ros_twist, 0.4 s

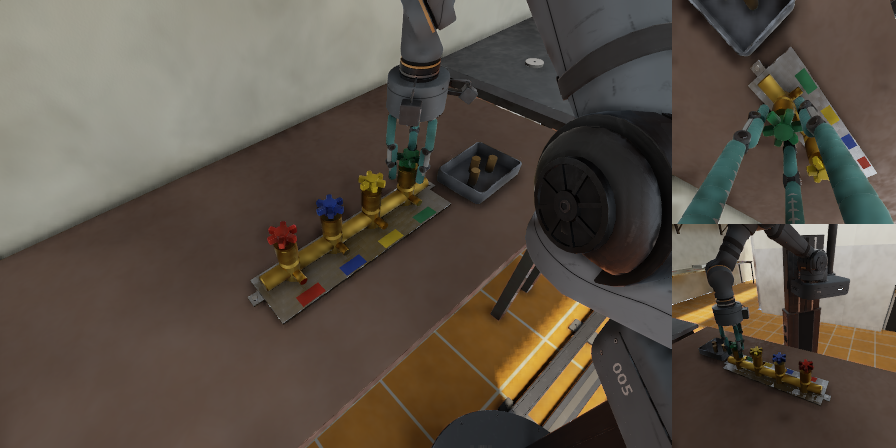R 295 -479 94, 0 0 -100, -74 68 0, 48. Base. Camera 364 92 552, 10 -67 -74, -99 -9 -6

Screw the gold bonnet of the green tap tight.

twist: {linear: {x: 0.000, y: -0.002, z: 0.000}, angular: {x: 0.00, y: 0.00, z: 0.00}}
gripper: {position: 0.029}
cmd_vel: {linear: {x: 0.000, y: 0.000}, angular: {z: 0.000}}
